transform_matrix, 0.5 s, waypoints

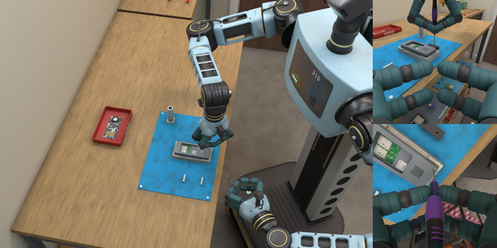R 392 -11 76, -2 2 -100, -99 -13 1, 3, tips 18 -10 107, 19 9 107, -19 5 109, -19 -4 109. L 375 142 76, 11 -99 -12, -99 -11 0, 3, tips 19 10 109, 19 -10 109, -19 -10 109, -19 10 109. Base. Camera 707 680 1135, -19 -59 -79, -95 31 0
right matrix: 0.131 -0.991 -0.016 0.392 -0.991 -0.131 0.023 -0.011 -0.025 0.013 -1.000 0.076; gripper: 0.003; thumb: 0.018 -0.010 0.107; index: 0.019 0.009 0.107; middle: -0.019 0.005 0.109; ring: -0.019 -0.004 0.109
left matrix: 0.012 -0.993 0.114 0.375 -0.115 -0.114 -0.987 0.142 0.993 -0.002 -0.116 0.076; gripper: 0.003; thumb: 0.019 0.010 0.109; index: 0.019 -0.010 0.109; middle: -0.019 -0.010 0.109; ring: -0.019 0.010 0.109
base: 0.000 0.000 0.000

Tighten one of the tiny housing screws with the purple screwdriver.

right matrix: -0.310 -0.951 -0.003 0.401 -0.950 0.309 0.031 -0.011 -0.029 0.012 -1.000 0.075; gripper: 0.000; thumb: 0.018 0.000 0.100; index: 0.028 -0.006 0.094; middle: -0.019 -0.013 0.092; ring: -0.019 0.014 0.092
left matrix: 0.012 -0.993 0.114 0.375 -0.115 -0.114 -0.987 0.142 0.993 -0.001 -0.116 0.076
